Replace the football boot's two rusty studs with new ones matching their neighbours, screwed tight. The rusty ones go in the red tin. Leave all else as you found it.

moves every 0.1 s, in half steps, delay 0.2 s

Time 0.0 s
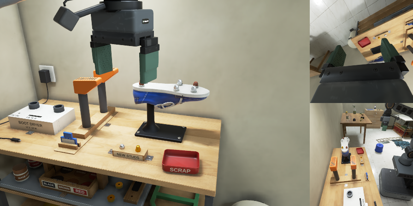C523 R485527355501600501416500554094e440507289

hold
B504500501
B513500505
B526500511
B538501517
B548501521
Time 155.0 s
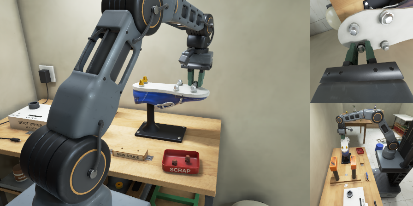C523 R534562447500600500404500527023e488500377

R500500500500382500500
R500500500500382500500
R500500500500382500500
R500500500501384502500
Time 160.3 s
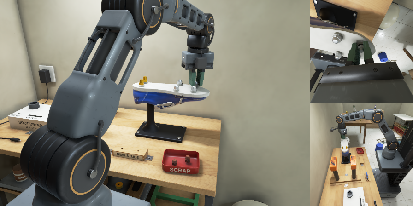C523 R534562447500600500598500518015e488500377

R500496500
hold
hold
R500496500500500500510
R500496500500500500508
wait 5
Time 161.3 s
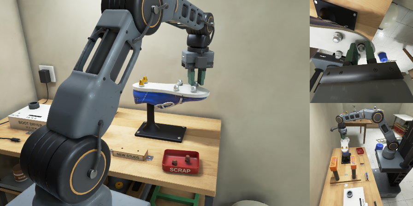C523 R534561447500600500598500518023e488500377

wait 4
R500502500
hold
hold
hold
R500500500500472500500
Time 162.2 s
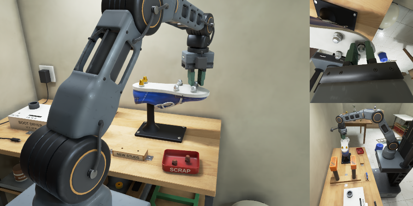C523 R534562447500600500598500518023e488500377

R500500500500442500500
R500500500500414500500
R500500500500394500500
R500500500501384502500
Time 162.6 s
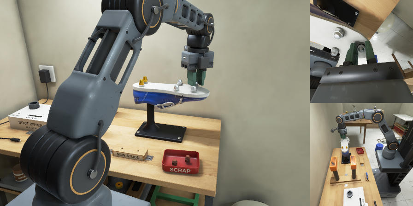C523 R534562447500600500585500553023e488500377

R500500500501384502500
R500500500500382500500
R500498500500384500500
R500498500500384503500
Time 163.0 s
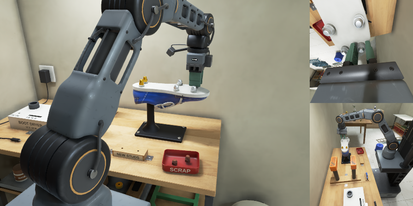C523 R534562447500600500513500599023e488500377

R500500500501384502500
R500502500500384500500
R500500500500382500500
R500500500501382502500
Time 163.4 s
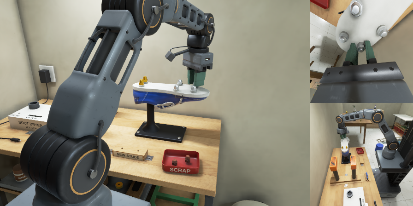C523 R534562447500600500432500574023e488500377

R500500500501382502500
R500500500500384500500
R500500500500384500500
R500500500500382500500
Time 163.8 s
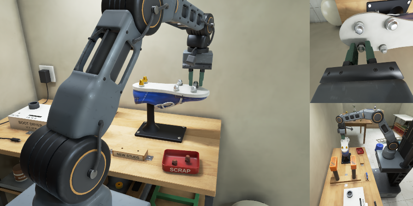C523 R534562447500600500400500506023e488500377

R500498500501384502500
R500500500501382502500
R502500499500384500500
R500500500500382500500
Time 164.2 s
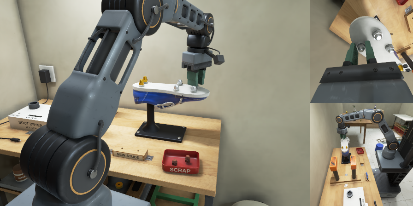C523 R534562447500600500440500420023e488500377

R498500501501382502500
R500500500501382502500
R502500499500388500500
R500500500500414500500
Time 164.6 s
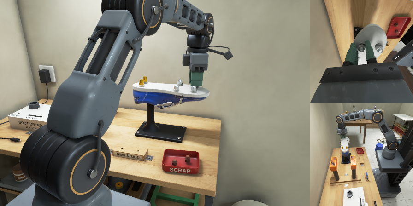C523 R534562447500600500513500401023e488500378

R500500500500446500500
R500500500500474500500
hold
hold
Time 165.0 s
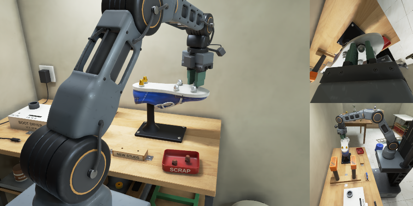C523 R534562447500600500564500423023e488500378

R500500500500500500477
hold
hold
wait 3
R500500500501504502500
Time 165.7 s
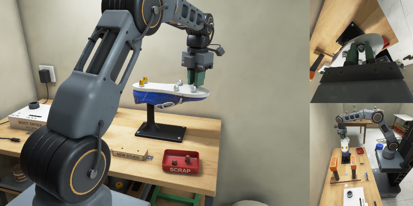C523 R534562447500600500565499424016e488500378

R500500500501528502500
R500500500500556500500
R500500500500584500500
R500500500499604498500
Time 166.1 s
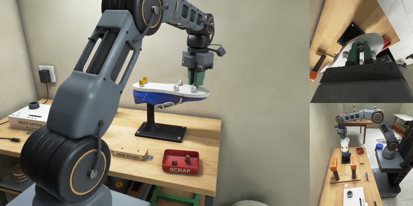C523 R534562447500600500558500419015e488500377

R500498500499616498500
R500498500499616498500
R500498500499618498500
R500498500499618498500
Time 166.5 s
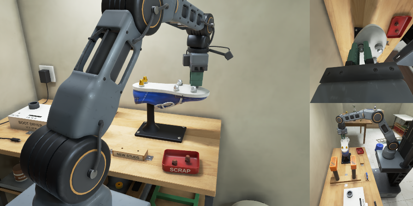C523 R534562447500600500489500401015e488500377

R500498500499618498500
R500498500499616498500
R500498500499616498500
R500498500500618500500
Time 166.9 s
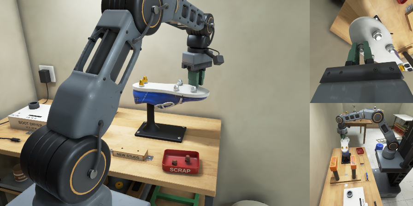C523 R534562447500600500411500455015e488500377

R500498500500618500500
R500498500499618498500
R500498500499618498500
R500498500500618500500
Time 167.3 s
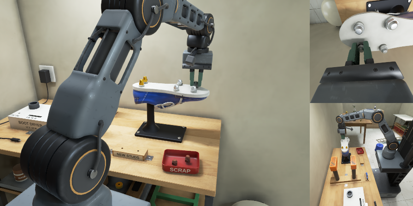C523 R534562447500600500408500540015e488500377

R500498500500618500500
R500498500500616500500
R500498500499618498500
R500498500499616498500
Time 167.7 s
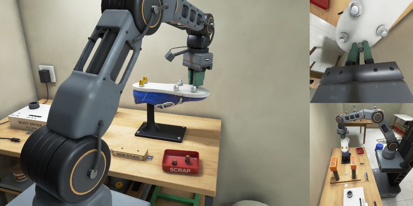C523 R534562447500600500461500592015e488500377

R500498500500618500500
R500498500500618500500
R500498500500618500500
R500498500499614498500
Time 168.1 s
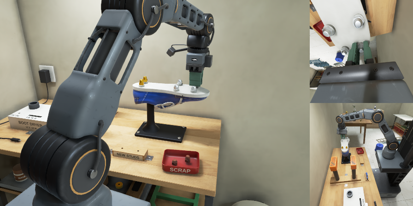C523 R534562447500600500547500588015e488500377

R500498500499586498500
R500498500500554500500
R500498500500528500500
hold
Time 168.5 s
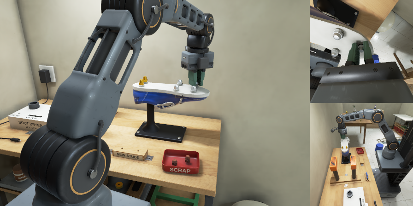C523 R534562447500600500595500530015e488500377

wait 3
R500496500
hold
hold
R500496500500500500510
R500496500500500500508
hold
hold
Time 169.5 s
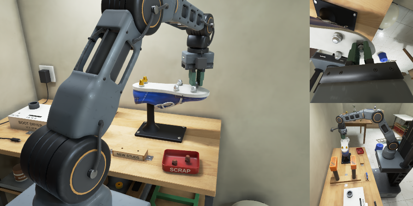C523 R534562447500600500598500518015e488500377

R500498500
hold
hold
hold
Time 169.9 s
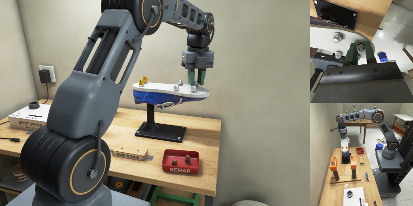C523 R534562447500600500598500518023e488500377

hold
hold
R500502500
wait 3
R500500500500472500500
R500500500500442500500
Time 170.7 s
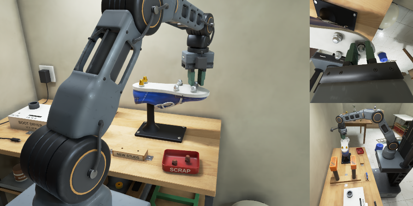C523 R534562447500600500598500518023e488500377

R500500500500414500500
R500500500501396502500
R500500500501384502500
R500500500500382500500
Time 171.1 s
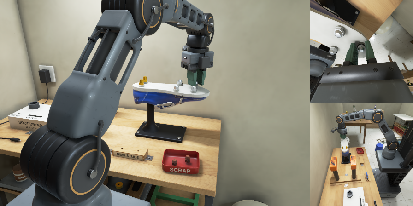C523 R534562447500600500585500553023e488500377

R500500500500382500500
R500500500500382500500
R500500500501382502500
R500500500501382502500
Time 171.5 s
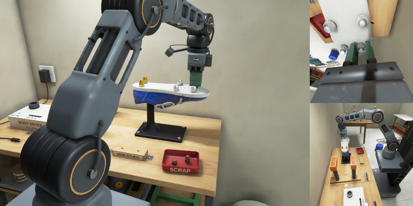C523 R534562447500600500513500599023e488500377

R500500500500384500500
R500500500500384500500
R500500500500382500500
R500500500500382500500
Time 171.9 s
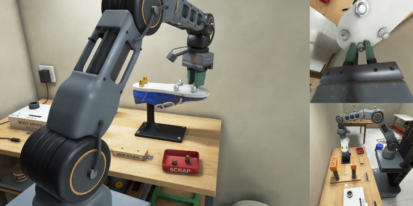C523 R534562447500600500425500566023e488500377

R500498500500384500500
R500498500501384502500
R500500500501382502500
R500500500500382500500
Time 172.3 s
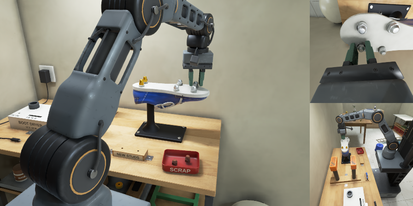C523 R534562447500600500400500495023e488500377

R500500500500382500500
R500500500500382500500
R500500500501382502500
R500500500501384502500
